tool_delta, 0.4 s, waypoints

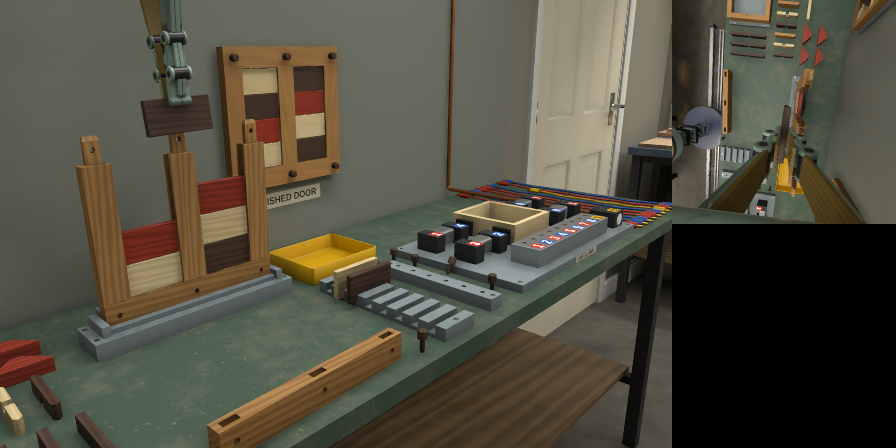R -249 33 880, 6 100 -2, -67 6 74, 11. Base. Camera 412, -1 28 96, 100 3 0

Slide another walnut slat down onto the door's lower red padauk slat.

R551526474494504498489 B500500500
